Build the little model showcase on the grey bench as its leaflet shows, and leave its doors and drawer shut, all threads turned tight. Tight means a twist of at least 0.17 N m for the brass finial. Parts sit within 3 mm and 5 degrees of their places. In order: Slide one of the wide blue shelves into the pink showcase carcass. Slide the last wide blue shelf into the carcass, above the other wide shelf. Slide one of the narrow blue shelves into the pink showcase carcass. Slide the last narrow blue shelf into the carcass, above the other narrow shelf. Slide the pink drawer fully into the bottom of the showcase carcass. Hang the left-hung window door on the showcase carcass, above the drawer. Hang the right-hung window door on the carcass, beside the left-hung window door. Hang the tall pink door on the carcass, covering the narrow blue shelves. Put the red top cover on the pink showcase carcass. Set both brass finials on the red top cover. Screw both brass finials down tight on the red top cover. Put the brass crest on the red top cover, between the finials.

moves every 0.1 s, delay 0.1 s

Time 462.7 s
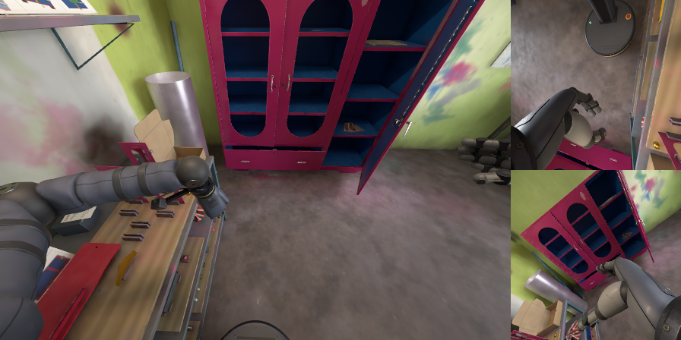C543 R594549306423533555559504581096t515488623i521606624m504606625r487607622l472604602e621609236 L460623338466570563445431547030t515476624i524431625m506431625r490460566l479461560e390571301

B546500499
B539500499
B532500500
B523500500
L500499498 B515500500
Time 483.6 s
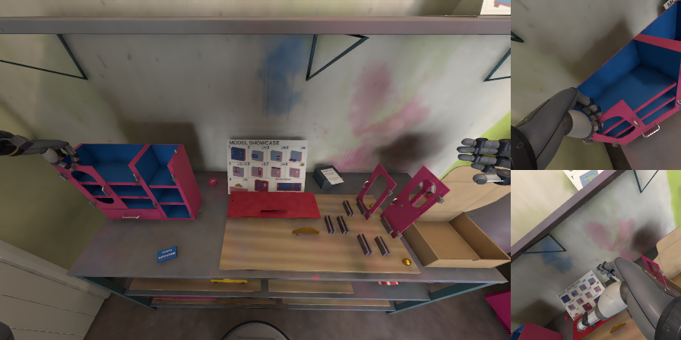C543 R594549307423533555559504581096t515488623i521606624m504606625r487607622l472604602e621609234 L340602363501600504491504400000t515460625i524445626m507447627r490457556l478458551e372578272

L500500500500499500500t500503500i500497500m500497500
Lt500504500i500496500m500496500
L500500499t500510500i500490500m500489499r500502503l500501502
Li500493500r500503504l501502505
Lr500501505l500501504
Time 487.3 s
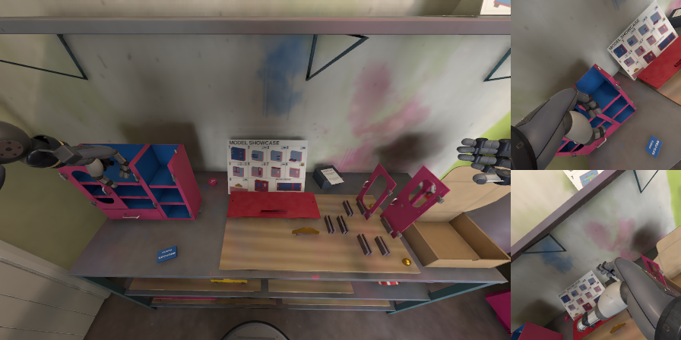C543 R594549307423533555559504581096t515488623i521606624m504606625r487607622l472604602e621609234 L402590336501600502480502402022t515472625i523435625m507434625r490459566l479461560e367584250

B500500493
B500500485
B500500476
B500500469
R502500499 L502500500 B500500462
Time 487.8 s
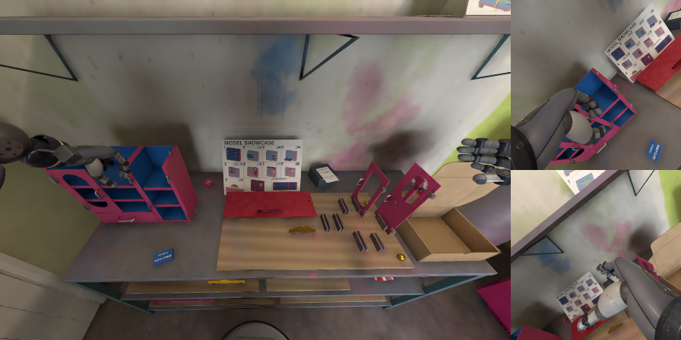C543 R594549307423533555559504581096t515488623i521606624m504606625r487607622l472604602e621609232 L402590336501600502480503402022t515472625i523435625m507434625r490459566l479461560e367584252

B500500455
L501499501 B500500448
B500500442
B500500437
B500500432
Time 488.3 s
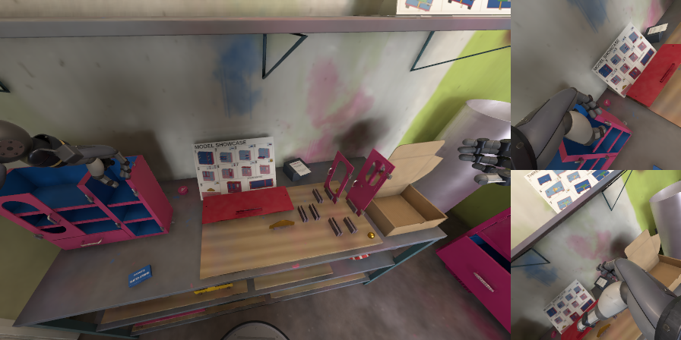C543 R594549306423533555559504581096t515488623i521606624m504606625r487607622l472604602e621609234 L403590336501600502480502402022t515472625i523435625m507434625r490459566l479461560e367583250

L501500500500501500500 B500500428
R501500499 B500500424
B500500421
B500500419
B500500418
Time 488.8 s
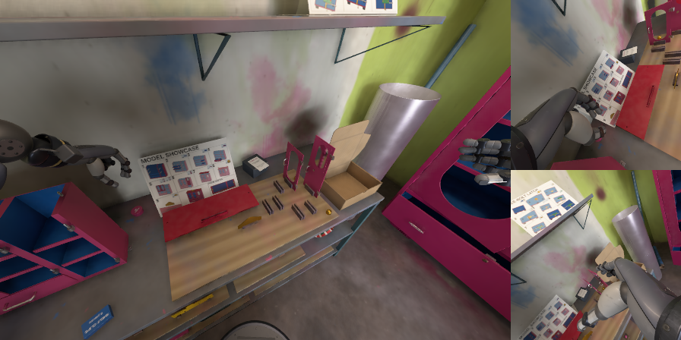C543 R594549306423533555559504581096t515488623i521606624m504606625r487607622l472604602e621609233 L403590336501600502479502402022t515472625i523435625m507434625r490459566l479461560e367583250

B500500417
B500500417
B500500418
B500500419
B500500422
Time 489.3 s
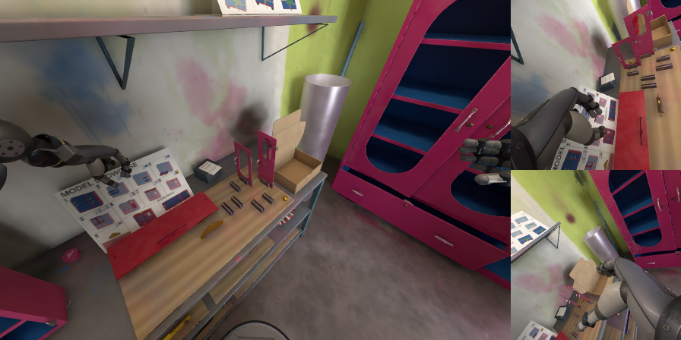C543 R594549306423533555559504581096t515488623i521606624m504606625r487607622l472604602e621609230 L403590336501600502479502402022t515472625i523435625m507434625r490459566l479461560e368583254

B500500425
B500500429
B500500433
B500500439
R499500500 B500500445
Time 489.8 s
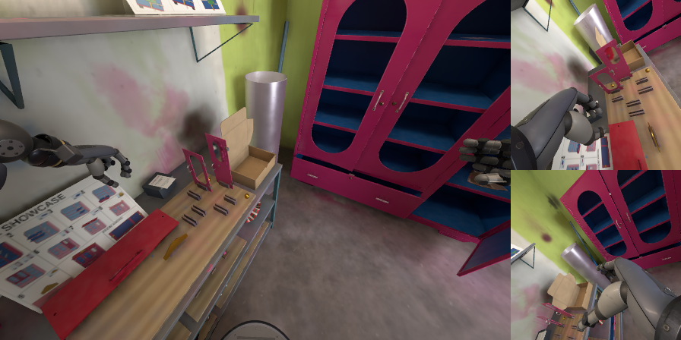C543 R594549306423533555559504581096t515488623i521606624m504606625r487607622l472604602e621609231 L403590336501600502479502402022t515472625i523435625m507434625r490459566l479461560e367583253

L499500499 B500500451
B500500457
B500500464
B500500472
R499500501 L499500500 B500500480
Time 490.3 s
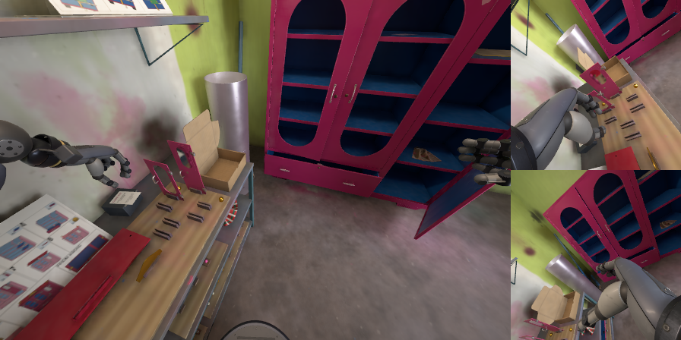C543 R594549306423533555559504581096t515488623i521606624m504606625r487607622l472604602e621609233 L403590336501600502479502402022t515472625i523435625m507434625r490459566l479461560e366583250

B500500487
L498500499500499500500
R499499500 L499500499
hold
hold
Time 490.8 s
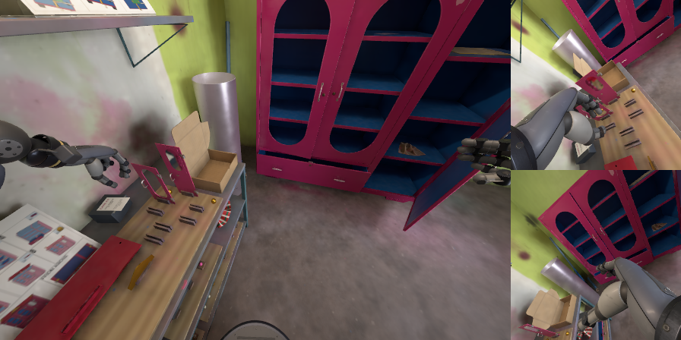C543 R594549307423533555559504581096t515488623i521606624m504606625r487607622l472604602e621609234 L402590336501600502480502402022t515472625i523435625m507434625r490459566l479461560e367583250

hold
L499502504
L496504509
L493506516500501500500
L491509523
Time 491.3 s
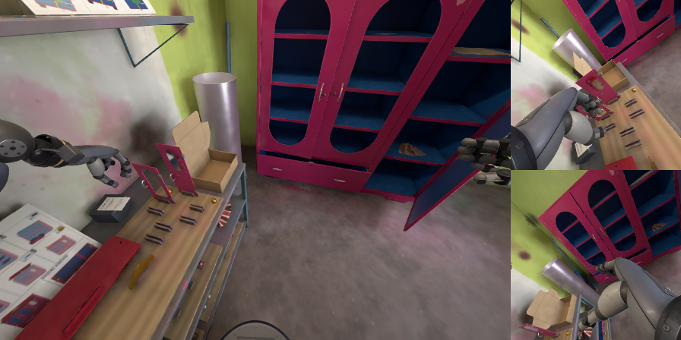C543 R594549307423533555559504581096t515488623i521606624m504606625r487607622l472604602e621609234 L402591338501600502480502402022t515472625i523435625m507434625r490459566l479461560e367583251

L488513531500501500500
L485515538500501500500
L484517541500502500500
L484517542
L483518543501501501500
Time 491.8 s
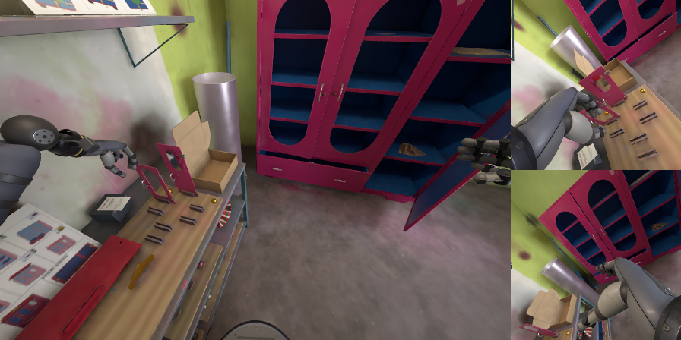C543 R594549307423533555559504581096t515488623i521606624m504606625r487607622l472604602e621609234 L394599357501600501477501403022t515472625i523435625m507434625r490459566l479461560e373587266

L483517542501501501500
L484517541500502500500
L484516539
L486514534501501501500
L490511526501501501500
